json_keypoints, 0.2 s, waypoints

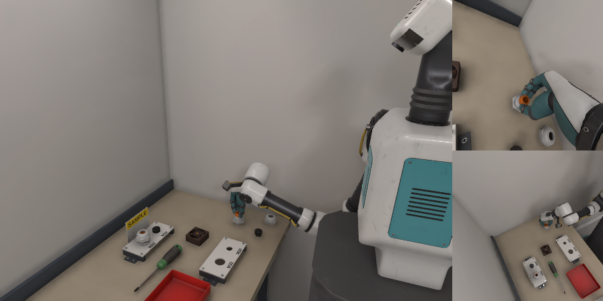R 445 -334 50, 1 0 -100, 68 -73 1, 19, tips 15 28 124, 24 62 126, 6 63 126, -10 43 56, -22 42 51. Base. Camera 141 626 693, 32 -87 -37, -94 -35 1
{"arm": {"points": [444.3, -334.2, 170.0, 431.8, -319.9, 49.9, 458.5, -348.5, 50.1], "thumb": [15.0, 28.3, 124.4], "index": [24.0, 62.0, 126.1], "middle": [6.2, 62.9, 125.5], "ring": [-10.5, 42.5, 55.9], "little": [-21.9, 41.7, 51.2]}, "base": [0.0, 0.0, 0.000]}

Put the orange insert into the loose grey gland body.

{"arm": {"points": [444.4, -334.4, 170.5, 429.4, -316.9, 50.4, 461.2, -351.7, 50.6], "thumb": [15.0, 23.3, 124.4], "index": [24.0, 67.0, 126.1], "middle": [6.2, 67.9, 125.5], "ring": [-10.1, 42.4, 55.7], "little": [-21.5, 41.7, 51.2]}, "base": [-0.1, 0.1, 0.000]}
